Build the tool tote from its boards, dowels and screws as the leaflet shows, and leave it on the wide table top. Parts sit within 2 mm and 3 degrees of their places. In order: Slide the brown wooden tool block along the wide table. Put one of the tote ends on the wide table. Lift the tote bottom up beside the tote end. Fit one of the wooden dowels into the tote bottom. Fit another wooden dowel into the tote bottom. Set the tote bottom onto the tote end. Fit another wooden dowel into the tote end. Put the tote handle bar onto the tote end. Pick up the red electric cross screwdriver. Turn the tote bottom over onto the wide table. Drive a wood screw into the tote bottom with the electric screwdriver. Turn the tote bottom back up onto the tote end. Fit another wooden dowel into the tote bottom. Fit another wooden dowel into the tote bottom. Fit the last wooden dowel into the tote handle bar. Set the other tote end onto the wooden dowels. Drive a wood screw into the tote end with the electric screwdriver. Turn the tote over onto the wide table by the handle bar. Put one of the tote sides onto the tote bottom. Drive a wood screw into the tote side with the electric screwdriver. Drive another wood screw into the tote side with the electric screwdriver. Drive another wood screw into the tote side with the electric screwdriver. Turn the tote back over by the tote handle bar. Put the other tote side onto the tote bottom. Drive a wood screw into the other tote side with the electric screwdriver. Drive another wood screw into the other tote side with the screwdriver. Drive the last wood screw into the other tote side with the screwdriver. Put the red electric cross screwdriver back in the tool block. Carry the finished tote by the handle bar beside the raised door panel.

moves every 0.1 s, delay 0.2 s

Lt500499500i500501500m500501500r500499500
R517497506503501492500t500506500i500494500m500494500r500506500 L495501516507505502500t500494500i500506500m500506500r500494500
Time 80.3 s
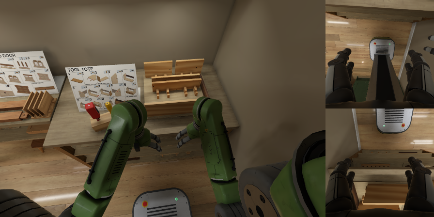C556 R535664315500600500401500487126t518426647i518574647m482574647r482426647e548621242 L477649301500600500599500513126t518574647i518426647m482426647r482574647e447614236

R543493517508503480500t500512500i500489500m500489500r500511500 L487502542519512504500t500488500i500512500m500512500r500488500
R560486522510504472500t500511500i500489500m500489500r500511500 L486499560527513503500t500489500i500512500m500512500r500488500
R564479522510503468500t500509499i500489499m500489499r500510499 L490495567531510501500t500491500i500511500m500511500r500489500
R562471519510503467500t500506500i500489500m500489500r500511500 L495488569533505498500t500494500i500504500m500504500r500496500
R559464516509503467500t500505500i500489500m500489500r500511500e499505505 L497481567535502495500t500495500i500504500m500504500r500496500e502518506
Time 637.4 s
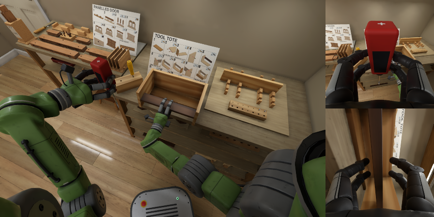C556 R507674373538499593500400499045t518469647i518531647m482530647r482469646e527627271 L450596345551533579584499446035t519525646i518475645m482475644r482526646e442634251

Li498550469m499550465r498450471
Li498550469m499550465r498450471
R497500490t500505500i500495500m500495500r500505500 Li498550469m499550465r498450471
R491501475499501500500e505506486 Li498550469m499550465r498450471
R487501463t500505500i500494500m500495500r500505500 Li498550469m499550465r498450471
R485500459t500505500i500494500m500495500r500505500 Li498550469m499550465r498450471
R487491464499502500500t500505500i500495500m500495500r500505500 Li498550469m499550465r498450471
R490478474496505500500t500503499i500494499m500494499r500505499 Li498550469m499550465r498450471
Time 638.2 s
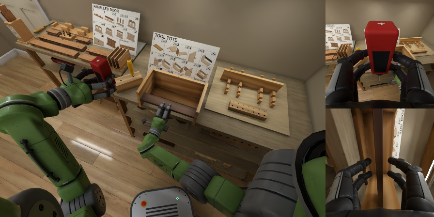C556 R504674364538501592500400501036t518474647i518526647m482526647r482474646e528628266 L450595344551533579584499446035t519525646i518475645m482475644r482526646e441633251

R494464485493508500500t500514495i500479492m500479492r500520493 Li498550469m499550465r498450471
R497451495491511500500t500503499i500495499m500496499r500504499 Li498550469m499550465r498450471
R501445499490512500500t500498501i500504501m500504501r500497501 Li498550469m499550465r498450471
R505448500490512500500i500511504r500491504e494478505 Li498550469m499550465r498450471
R513459499489513500500 Li498550469m499550465r498450471
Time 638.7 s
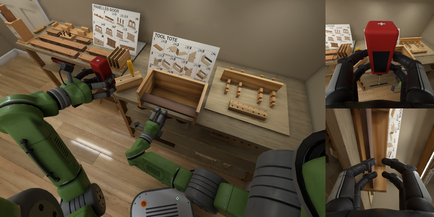C556 R499660352547509588500400510008t518486644i518510643m482510643r482488643e530623261 L450595345551533579584499446035t519525646i518475645m482475644r482526646e441633251

R524471498488514500500 Li498550469m499550465r498450471
R535483497488514500500e505496503 Li498550469m499550465r498450471
R542491497488514500500e509504501 Li498550469m499550465r498450471e499500503
R546496496488514500500e509505502 Li498550469m499550465r498450471
R547498496488514500500e508500503 Li498550469m499550464r498450471
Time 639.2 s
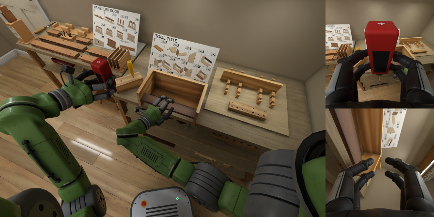C556 R509643351565526572505405530025t518479646i518521647m482521646r482479647e531616262 L450596345551533579584499446035t519525646i518475645m482475644r482526646e442634251

R546499495488514500500e506502504 Li498550469m499550464r498450471e500498500
R545498495488514500500e505504506 Li498550469m499550465r498450471e500498500
R546499496487514500500 Li498550469m499550465r498450471
R546499496488514499500 Li498550469m499550465r498450471
R546499496488514501500 Li498550469m499550465r498450471
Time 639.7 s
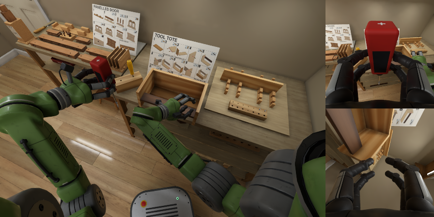C556 R532642349579540547515413548026t518479646i518521647m482521646r482479647e535617263 L450595345551533579584499446035t519525646i518475645m482475644r482526646e442632250

R545498496488512504500 Li498550469m499550465r498450471
R545498496488510507500 Li498550469m499550465r498450471
R545498495489508510500 Li498550469m499550465r498450471
R545498495490507512500 Li498550469m499550465r498450471
R544497495491506513500 Li498550469m499550465r498450471
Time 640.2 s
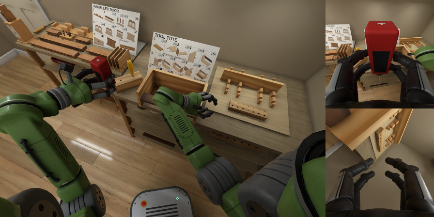C556 R556642346584551518531427561026t518479646i518521647m482521646r482479647e539615266 L450595345551533579584499446035t519525646i518475645m482475644r482526646e442632250

R544498496491506514500 Li498550469m499550465r498450471
R544498496490506514500 Li498550469m498550465r498450471
R544498496490506513500 Li498550469m498550465r498450471
R544498496490506513500 Li498550469m498550465r498450471
R544498496490507513500 Li498550469m498550465r498450471
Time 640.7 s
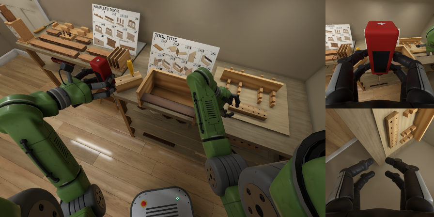C556 R579642344569572498554450567026t518479646i518521647m482521646r482479647e544611270 L450595345551533579584499446035t519525646i518475645m482475644r482526646e442632250

R546498495491507513500 Li498550469m498550465r498450471
R548498495493505513500 Li498550469m498550465r498450471
R549499494497502512500 Li498550469m498550465r498450471
R551499493501499511500 Li498550469m498550465r498450471
R553498492504498511500 Li498550469m498550465r498450471
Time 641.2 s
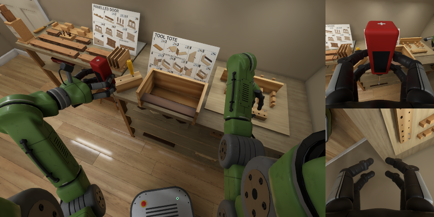C556 R603642341548584477571477567026t518479646i518521647m482521646r482479647e554604282 L450595344551533579584499446035t519525646i518475645m482475644r482526646e441632250

R555498492505497510500 Li498550469m498550465r498450471
R556498493506497510500 Li498550469m498550465r498450471
R557499493506497510500 Li498550469m498550465r498450471
R557499493506497510500 Li498550469m498550465r498450471
R553502493506497510500 Li498550469m498550465r498450471
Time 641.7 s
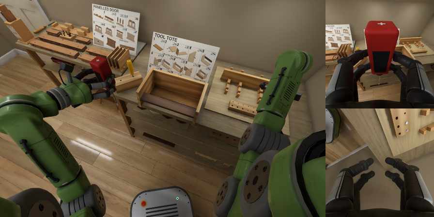C556 R631642338530594482573490568026t518479646i518521647m482521646r482479647e570601287 L450595344551533579584499446035t519525646i518475645m482475644r482526646e441632250

R545508494507497510500 Li498550469m498550465r498450471
R532519495507496511500 Li498550469m498550465r498450471
R516531497508496513500 Li498550469m498550465r498450471
R504530499507497511500 Li498550469m498550465r498450471
R499516499 Li498550469m498550465r498450471
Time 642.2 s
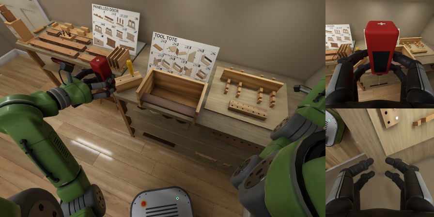C556 R656646335509599493571498571026t518479646i518521647m482521646r482479647e591594289 L449595344551533579584499446035t519525646i518475645m482475644r482526646e441632250

Li498550469m498550465r498450471
Li498550469m498550465r498450471
Li498550469m498550465r498450471
Li498550470m498550465r498450472
Li498550470m498550465r498450472
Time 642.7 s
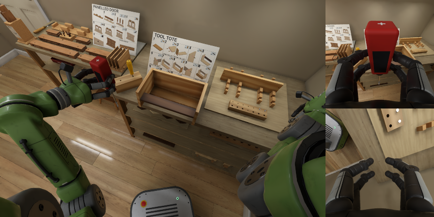C556 R657654335500600499569501573026t518479646i518521647m482521646r482479647e596596288 L449595344551533579584499446035t519525646i518475645m482475644r482526646e441632250

R499500500 Li498550469m498550465r498450471
Li498550469m498550465r498450471
Li498550469m498550465r498450471
Li498550469m498550465r498450471
Li498550469m498550465r498450471
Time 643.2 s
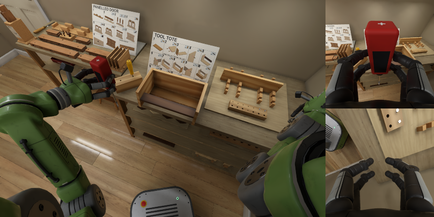C556 R657655335500600499569501573026t518479646i518521647m482521646r482479647e595596288 L449595344551533579584499446035t519525646i518475645m482475644r482526646e441632250

Li498550469m498550465r498450471 B500499501
Li498550469m498550465r498450471 B503494507
Li498550469m498550465r498450471 B509484518
Li498550469m498550465r498450471 B516471531
Li498550469m498550465r498450471 B522461543
Li498550469m498550465r498450471 B526454551
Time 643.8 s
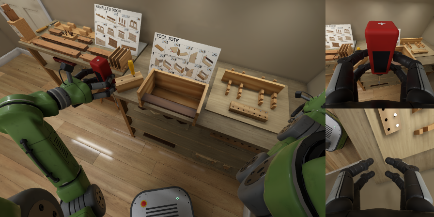C556 R657654336500600500569500573026t518479646i518521647m482521646r482479647e597596290 L450595345551533579584499446035t519525646i518475645m482475644r482526646e442632252

Li498550469m498550465r498450471 B529449556
Li498550469m498550465r498450471 B530447559
Li498550469m498550465r498450471 B530450557
Li498550469m498550465r498450471 B527455552
R496496498 Li498550469m498550465r498450471 B522462543
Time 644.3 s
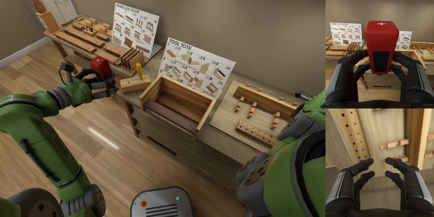C556 R656655335500600499569501573026t518479646i518521647m482521646r482479647e595596289 L449595345551533579584499446035t519525646i518475645m482475644r482526646e440632250

Li498550469m498550465r498450471 B516471533
Li498550469m498550465r498450471 B510482520
Li498550469m498550465r498450471
Li498550469m498550465r498450471
Li498550469m498550465r498450471
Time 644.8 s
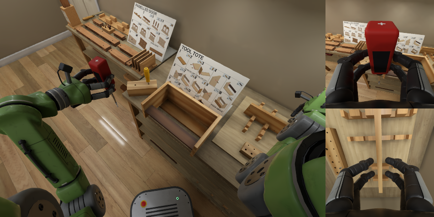C556 R656655334500600499569501573026t518479646i518521647m482521646r482479647e593596287 L448595344551534579584499446035t519525646i518475645m482475644r482526646e439632248

Li498550469m498550465r498450471
Li498550469m498550465r498450471
Li498550469m498550465r498450471
Li498550469m498550465r498450471
Li498550469m498550465r498450471
